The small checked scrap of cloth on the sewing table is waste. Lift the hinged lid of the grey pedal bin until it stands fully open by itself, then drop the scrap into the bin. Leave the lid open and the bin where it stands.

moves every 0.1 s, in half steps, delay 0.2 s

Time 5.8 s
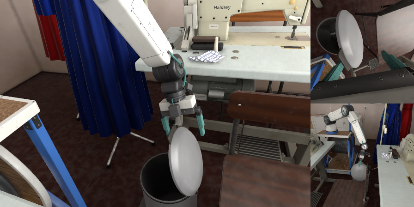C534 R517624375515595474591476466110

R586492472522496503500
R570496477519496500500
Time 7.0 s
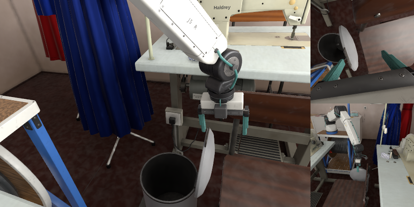C534 R540612370512599501592489463110

R482408546518502498470
R484412557520500497500
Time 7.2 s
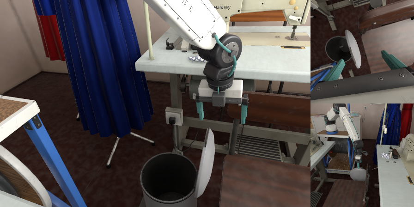C534 R538601374513599507591490461110

R487420566520498497464
R489428576520498497500
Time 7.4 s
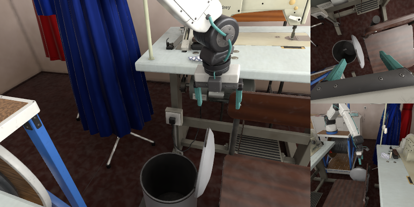C534 R536591380515598514591492460080

R489434584520498497500
R493442589520496497500
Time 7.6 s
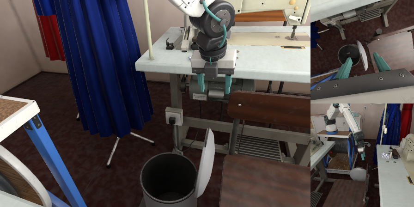C534 R535583388516596522592494460064

R497452594520494497500
R501462599522494496500
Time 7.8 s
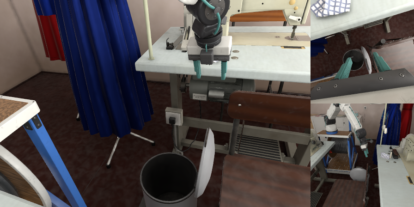C534 R534577398517594529592496461064

R505470604521496495500
R509480603521496495500
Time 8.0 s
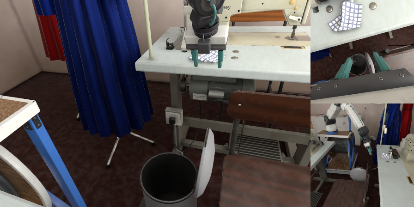C534 R534572409517591537593498463064

R512488600521496495500
R514494582518496496500
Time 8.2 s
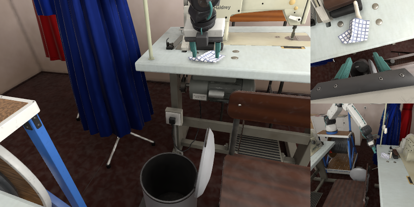C534 R535570420518588544593499464064

R511498560512498498500
R506500530
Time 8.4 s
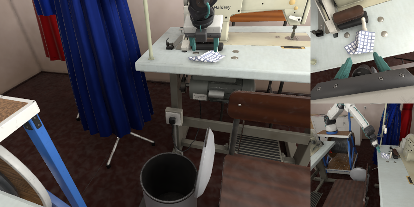C534 R537569430519585550594500465064

R503500509504500499500
hold
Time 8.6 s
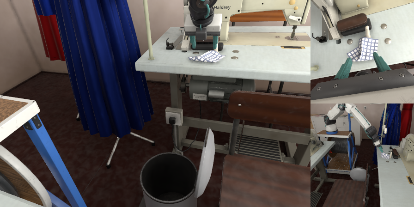C534 R537569434519584552594500465064

hold
R506518511
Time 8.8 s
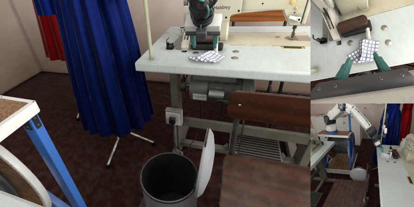C534 R538569434519583553594500465064

R512540523
R513550525
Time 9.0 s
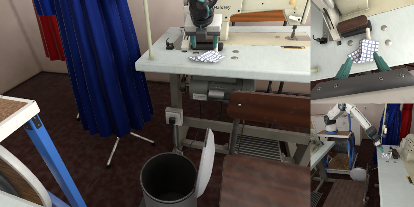C534 R538570435519583553594500465064

R509546518
R504538511
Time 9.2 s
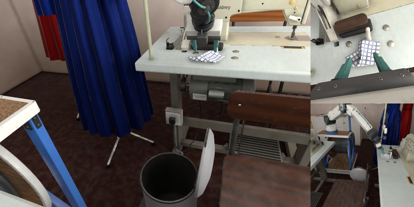C534 R540576438519583552594500465064

R502528506500500500476
R501514502
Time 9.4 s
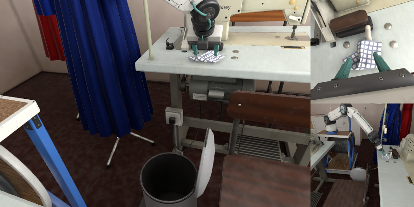C534 R540581439519583552594500465064

R500506500500500500460
R500504500500500500490
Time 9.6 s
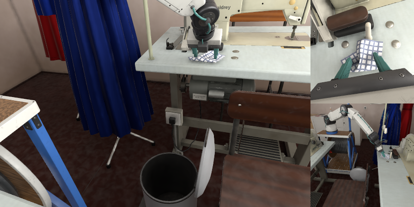C534 R540582439519583552594500465064

R500504500500500500490
R499504498500500500490
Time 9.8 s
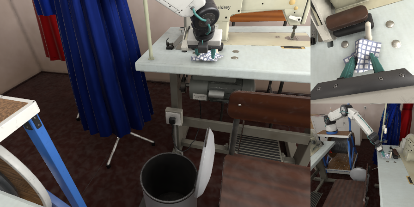C534 R541582439519583553594500465024

R499502498500500500490
R500502500500500500490
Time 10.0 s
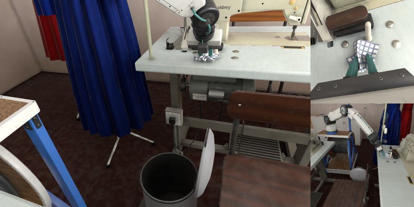C534 R541582439520583553594500466024

R498502501500500500490
R498502501498500501490
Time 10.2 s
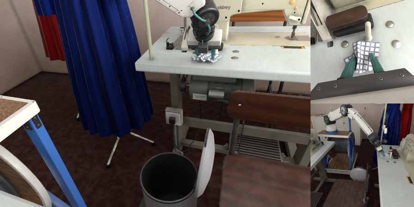C534 R541582439520583553594500466033

R498502501499500503493
R500502500501500502493
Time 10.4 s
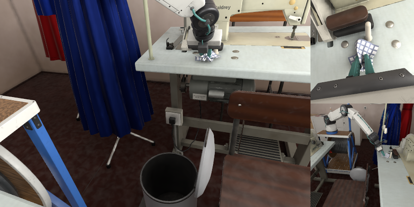C534 R540582439520583552594500466014

R499502498500500500493
R499502498500500500490
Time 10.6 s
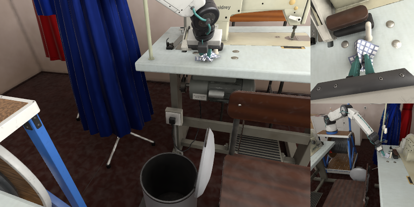C534 R540582439519583553594500466030

R500502500500500500492
R500502500500500500495
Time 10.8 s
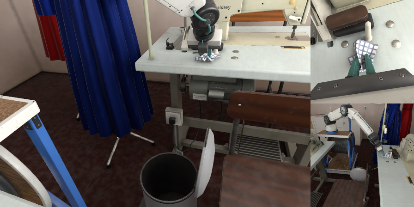C534 R540582439519583553594500466005

hold
hold
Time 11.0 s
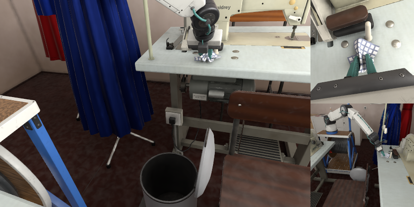C534 R540582439519583553594500466020

hold
hold
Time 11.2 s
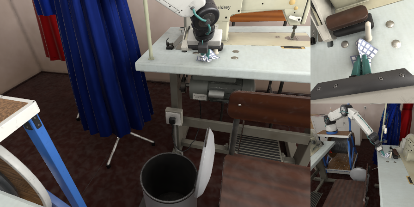C534 R540582439519583553594500466004

hold
R500498500
R499480496
R497456492
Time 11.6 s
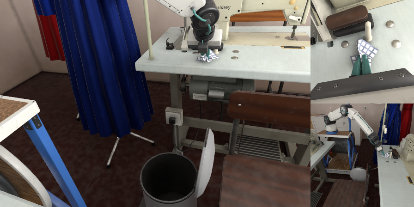C534 R540582439519583553594500466004

R495430485
R492420477
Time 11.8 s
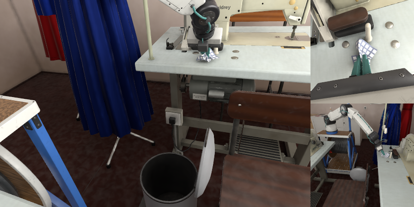C534 R540578438519583553594500466004

R488426472
R488446472
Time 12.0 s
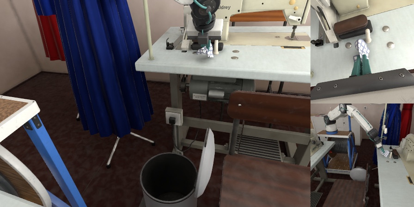C534 R539569436519583553594500466004

R493470481
hold
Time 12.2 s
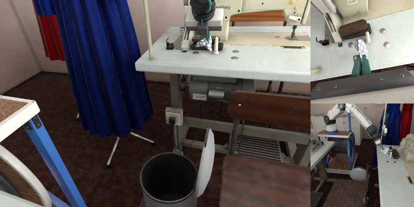C534 R538563433519583553594500466004

hold
hold
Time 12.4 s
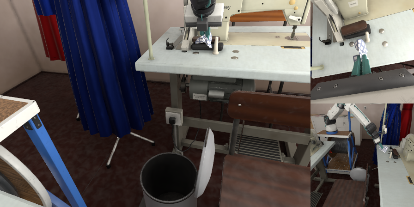C534 R538562432519583553594500466004

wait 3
R497500497
R479506478494502502500
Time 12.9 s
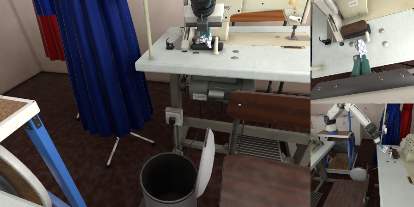C534 R538562432519583553594500466004

R459514457489504506500
R440524438486504509500
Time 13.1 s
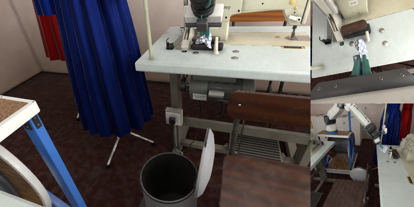C534 R536563430519584551594500465004

R429538425482504510500
R427548424481504511500
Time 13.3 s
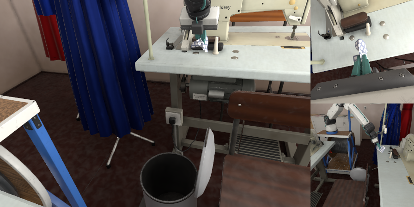C534 R530565424517587547593501464004

R428558428481504511500
R431568431481502511500
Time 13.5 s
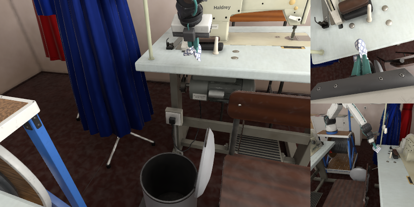C534 R522570415514590541592502462004

R438576437481502511500
R444584443482502510500
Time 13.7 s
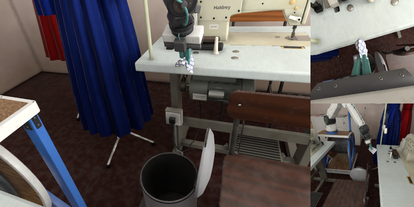C534 R514577408511593534592503461004

R450590448482500510500
R456594452484500510500
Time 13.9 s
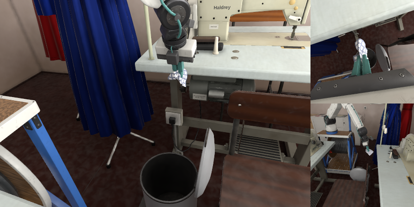C534 R508587401508596528592504460004

R459600457484500508500
R466602463486498507500
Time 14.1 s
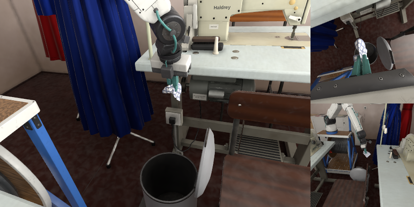C534 R503597396504598522591505460004

R470604468486498507500
R473606471487498505500
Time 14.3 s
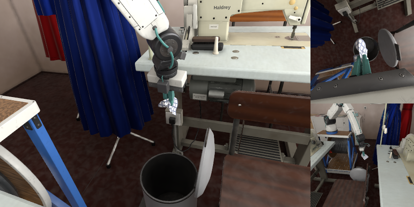C534 R499608392501599516592506460004

R477608476488498502500
R483610481490498501500
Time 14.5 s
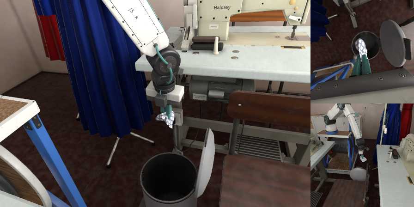C534 R496620389499599511592506461004

R486610484492498501500
R489610487492496501500
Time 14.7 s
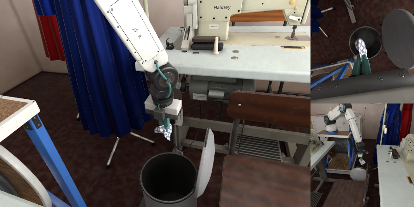C534 R494632386498600507592505461004

R492610490493496498500
R495610491495496498500
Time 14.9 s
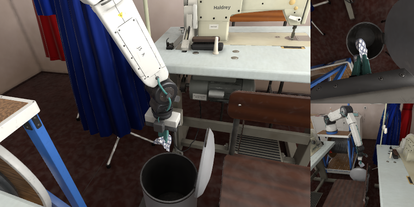C534 R493645385497600504593504463004

R496606495497496497500
R497588497499496496500
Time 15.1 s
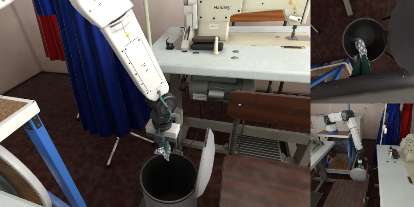C534 R492657384498600501593503464004

R499564498499498496500
R500534500
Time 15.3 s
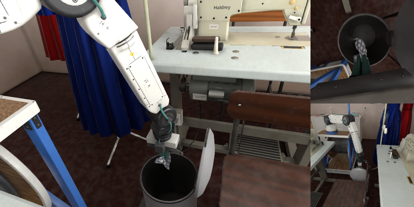C534 R492667384499600501594501465004

R500510500499500498500
hold
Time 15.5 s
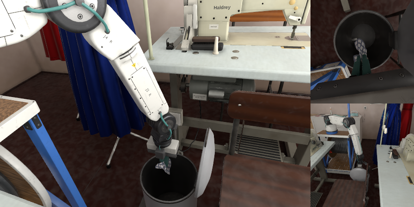C534 R492672384500600500594500466004

R500498500
hold
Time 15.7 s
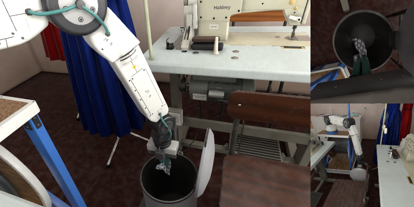C534 R492672383500600500594500466004

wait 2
R500496500500500500540
R500490500500500500540
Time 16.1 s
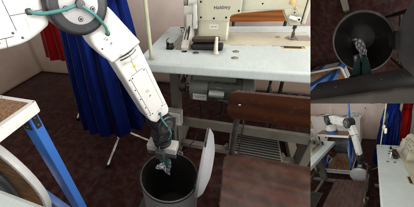C534 R492672384500600500594500466004

R498468501500500500540
R498442501500502500540
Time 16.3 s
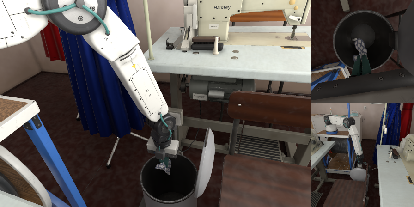C534 R492671384500600500594500466006

R492414503500504500540
R487400505500502500540
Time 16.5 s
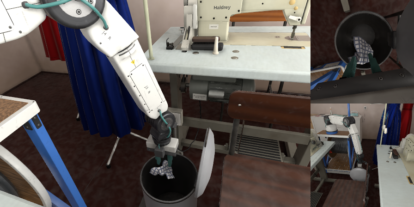C534 R491665384500600500594500465046

R476394511500500500536
R468402511
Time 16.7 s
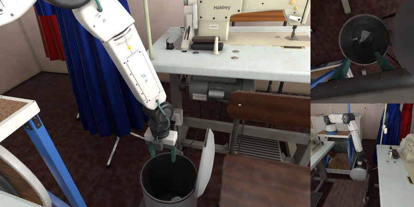C534 R490654384500600500593500464086

R466422512500498500500
R468446511
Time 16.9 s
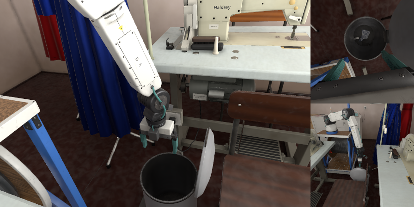C534 R487642386501600500593500464110

R481472507499498503500
R494492502
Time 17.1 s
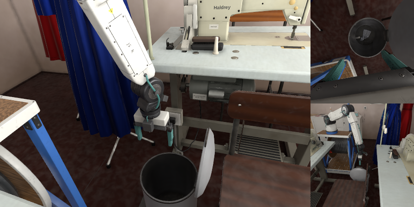C534 R483636387501600500594499465110

hold
hold
